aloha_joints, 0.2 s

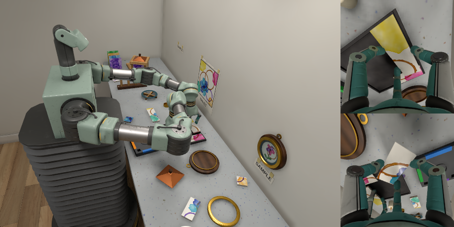R joints 89 29 -93 107 -125 105 92, 465 -100 90, 0 0 -100, -68 73 0, 63, tips 0 -41 147, 34 20 147, -34 19 147. L joints 78 10 -81 63 -142 106 25, 623 50 42, 11 1 -99, 99 10 11, 63, tips 0 41 147, 33 -19 146, -34 -19 146. Torso joints 329. Base. Camera 155 -910 876, 27 77 -59, 96 -29 6
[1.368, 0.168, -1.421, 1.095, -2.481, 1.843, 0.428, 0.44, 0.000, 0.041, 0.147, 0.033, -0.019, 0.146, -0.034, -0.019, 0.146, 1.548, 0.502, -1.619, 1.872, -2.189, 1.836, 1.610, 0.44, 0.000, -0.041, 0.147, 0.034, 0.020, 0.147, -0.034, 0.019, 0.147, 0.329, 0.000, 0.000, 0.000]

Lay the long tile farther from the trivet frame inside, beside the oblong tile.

[1.364, 0.165, -1.421, 1.089, -2.483, 1.838, 0.429, 0.33, 0.000, 0.033, 0.145, 0.030, -0.014, 0.145, -0.032, -0.015, 0.145, 1.548, 0.502, -1.619, 1.872, -2.189, 1.836, 1.610, 0.34, 0.000, -0.032, 0.146, 0.032, 0.014, 0.146, -0.031, 0.014, 0.146, 0.329, 0.000, 0.000, 0.000]
